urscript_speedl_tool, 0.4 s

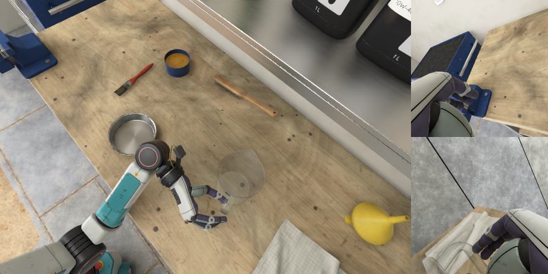R 60 591 83, 93 35 -11, -11 0 -99, 29, tips 15 25 122, 21 69 123, 4 70 123, -13 70 120, -28 72 108. L -531 409 358, 0 100 0, -4 0 -100, 93, tips 15 10 122, 21 -103 119, 4 -105 123, -13 -106 119, -28 -102 98. Camera 1587, 3 90 43, 100 -3 0

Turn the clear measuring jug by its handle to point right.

speedl(in_tool([0.005, 0.008, 0.004, -0.01, 0.00, 0.00]), a=5) # right
rq_move(187) # right
set_thumb([0.000, 0.011, 0.000]) # right
set_index([0.000, -0.005, 0.000]) # right
set_middle([0.000, -0.009, 0.001]) # right
set_ring([0.000, -0.011, 0.002]) # right
set_little([0.000, 0.001, 0.000]) # right
speedl(in_tool([0.000, 0.000, 0.000, 0.00, 0.00, 0.00]), a=5) # left
rq_move(0) # left
set_thumb([0.000, 0.000, 0.000]) # left
set_index([0.000, 0.000, 0.000]) # left
set_middle([0.000, 0.000, 0.000]) # left
set_ring([0.000, 0.000, 0.000]) # left
set_little([0.000, 0.000, 0.000]) # left
